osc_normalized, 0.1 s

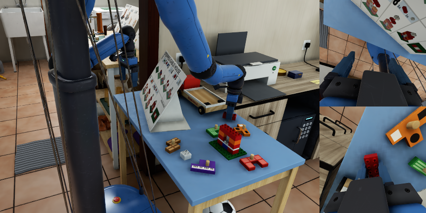R 597 -124 25, 0 0 -100, -86 -50 0, 31. L 224 222 173, 0 0 -100, 0 -100 0, 94. Base. Camera -384 -787 631, 56 70 -45, 79 -61 3

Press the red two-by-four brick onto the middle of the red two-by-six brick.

[-0.026, -0.018, 0.120, 0.000, 0.000, -0.066, 0.56, 0.000, 0.000, 0.000, 0.000, 0.000, 0.000, -1.00, 0.000, 0.000, 0.000]
